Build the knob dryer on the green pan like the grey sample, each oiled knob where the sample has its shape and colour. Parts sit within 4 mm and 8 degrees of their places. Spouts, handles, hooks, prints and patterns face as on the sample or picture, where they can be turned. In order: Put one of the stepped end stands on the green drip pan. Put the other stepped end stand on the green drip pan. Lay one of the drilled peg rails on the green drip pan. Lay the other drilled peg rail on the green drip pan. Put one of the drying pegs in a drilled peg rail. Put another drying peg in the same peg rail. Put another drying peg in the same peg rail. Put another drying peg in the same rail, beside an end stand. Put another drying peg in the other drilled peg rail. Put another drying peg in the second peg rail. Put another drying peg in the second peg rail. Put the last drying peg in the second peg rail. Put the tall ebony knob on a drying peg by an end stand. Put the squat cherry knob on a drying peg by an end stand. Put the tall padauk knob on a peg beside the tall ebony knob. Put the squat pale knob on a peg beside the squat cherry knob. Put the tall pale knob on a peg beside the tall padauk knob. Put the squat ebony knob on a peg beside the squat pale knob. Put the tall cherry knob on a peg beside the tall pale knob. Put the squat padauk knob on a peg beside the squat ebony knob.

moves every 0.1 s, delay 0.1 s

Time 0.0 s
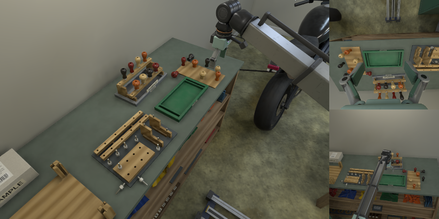C547 R559633446500600500442500419096e575583429

hold
B503500500
B510500500
B519500500
B529500500
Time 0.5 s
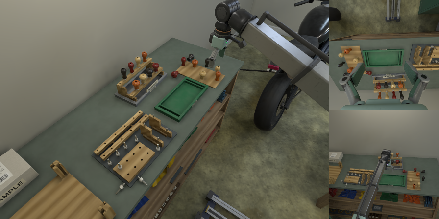C547 R557633448500600500442500419096e573583430

B538500499
B546500499
B553500500
B559500500
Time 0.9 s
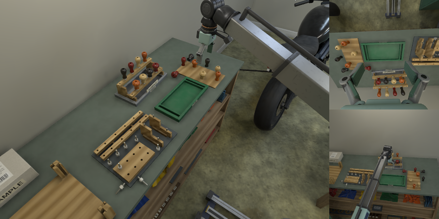C547 R540633460500600500442500419096e556583442

B563500499
B567500499
B569500499
B569500499
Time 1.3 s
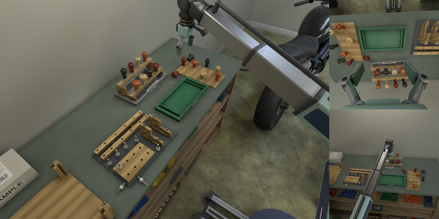C547 R520633475500600500442500419096e539583455

B568500499
B566500500
B563500500
B558500499
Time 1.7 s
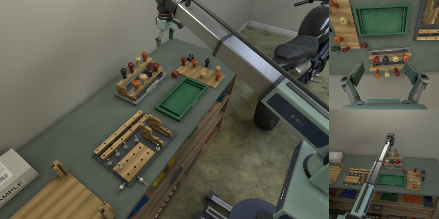C547 R496633492500600500442500419096e515583472

B552500499
B544500500
B536500500
B528500500
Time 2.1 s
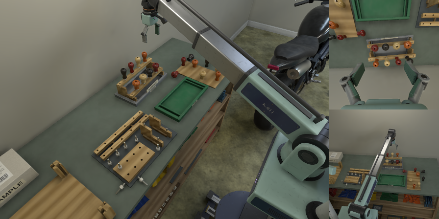C547 R479633505500600500442500419096e497583486

B519501500
B509500500
hold
hold
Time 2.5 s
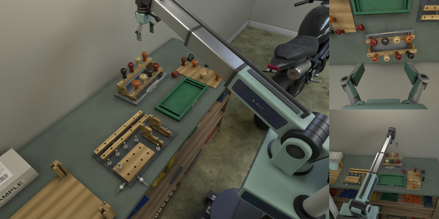C547 R473633509500600500442500419096e489583491

hold
hold
hold
hold
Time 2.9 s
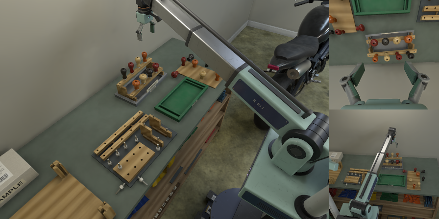C547 R474633509500600500441500419096e490583491

R501496495
R502494487500500500460
R504500472500500500460
R507511457500500500460
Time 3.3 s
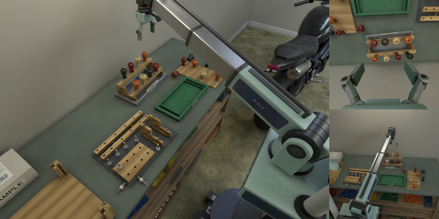C547 R474632507500600500441500419092e490582490

R509522446500501500460
R510528440500501500473
R510531438
R510532438
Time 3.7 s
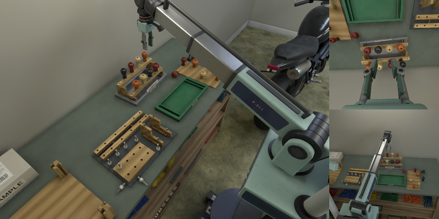C547 R477638490500600500441500419034e493587476

R510532438
R510532438
R510532437
R510532437
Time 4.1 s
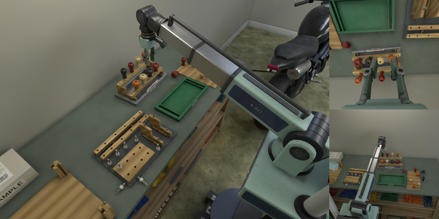C547 R480649471500600500441500419034e497597457

R510532437
R510532438500501500500
R510532438
R510533438
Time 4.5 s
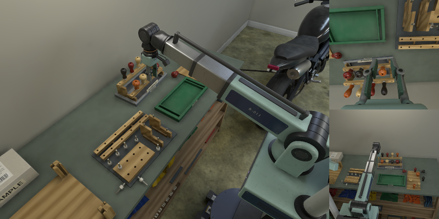C547 R483659451500600501440500420034e502606438

R510532438
R510533438
R510533439
R510532442499501500500
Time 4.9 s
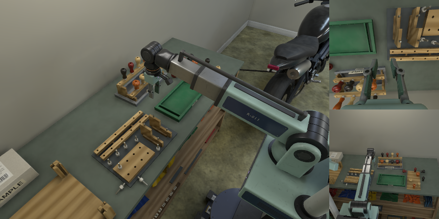C547 R486669431500600501440501420034e506615420

R508529450
R507525459
R505520472
R503515482
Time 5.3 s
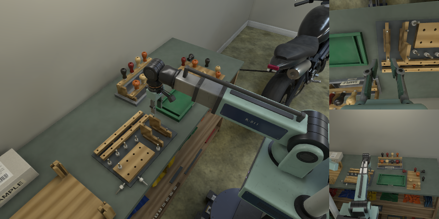C547 R489679415500600500439500420034e510625403

R501509490
R500505495
R500502498
hold
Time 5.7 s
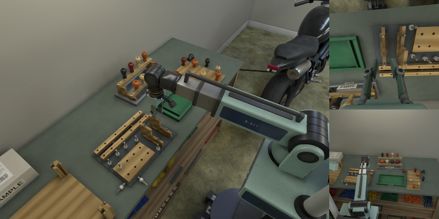C547 R489682412500600500439500420034e511627401

hold
R500508500
R500516500
R500524500
R500527500
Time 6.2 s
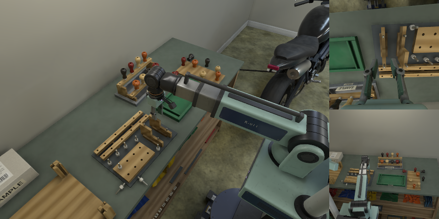C547 R489685412500600500439500420034e511629401

R500527500
R500526500
R500521500
R500516500
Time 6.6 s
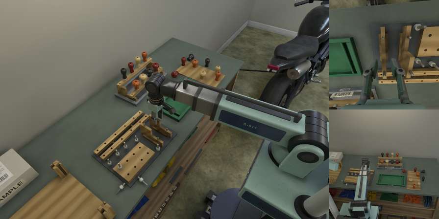C547 R489693412500600500439500420034e511636401

R500509500
R500505500
hold
R500501500500500500466
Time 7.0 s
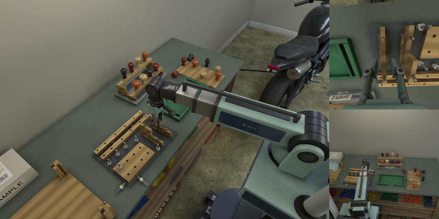C547 R489696412500600500439500420034e511639401

hold
hold
hold
hold
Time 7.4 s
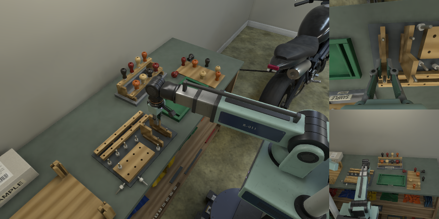C547 R489696412500600500439500420011e511639401

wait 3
R500489500
R502478502
R509470514
R518470529
R526477545
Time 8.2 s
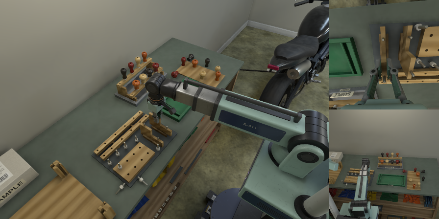C547 R489691413500600500440500420011e512635402

R532484555
R536492561
R537496563501499500500
R538499564
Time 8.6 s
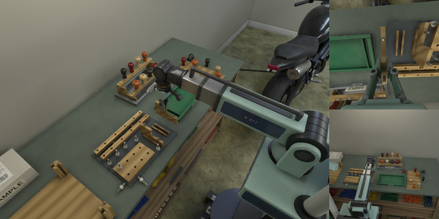C547 R498685429500600499439499420011e519630415

R538500564
R538501564
R538501564
R537501564
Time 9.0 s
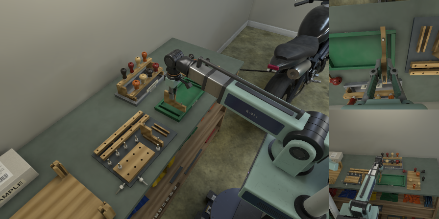C547 R510685449500600500440499420011e529630432

R537501564
R537501564500499500500
R538501564
R538501564
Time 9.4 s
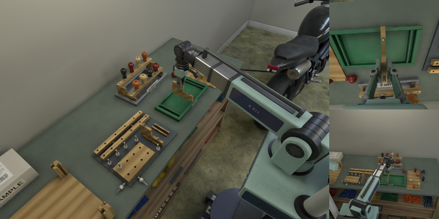C547 R522685469499600500440499420011e538630450

R538501564
R538502563
R536503561501499499500
R532504554
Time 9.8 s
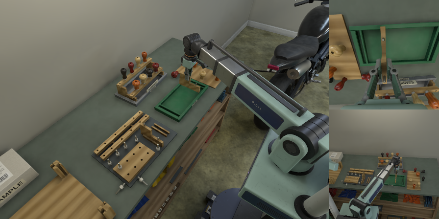C547 R534686489499600499441499419011e547630468

R526506544
R518509530
R511510517
R505508508
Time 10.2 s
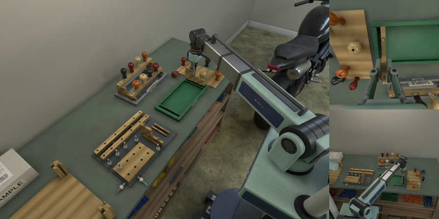C547 R543688504500600500442500419011e554632482

hold
hold
R500501500
hold
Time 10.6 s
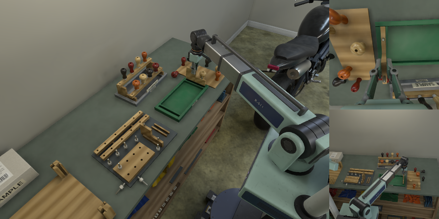C547 R544690506500600500442500419011e555634484

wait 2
R500502500
R500504500
R501505500501500501500
R501506500
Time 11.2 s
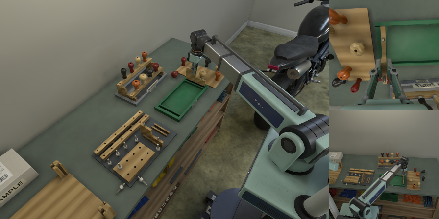C547 R544691506500600500442500419011e555634484

R501506499
R500507499500500500500
R500506500
R500506500
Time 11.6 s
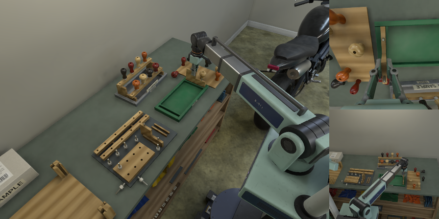C547 R545693506499600501442500419011e555636483

R500506500
R500507500
R500507500
R500507500
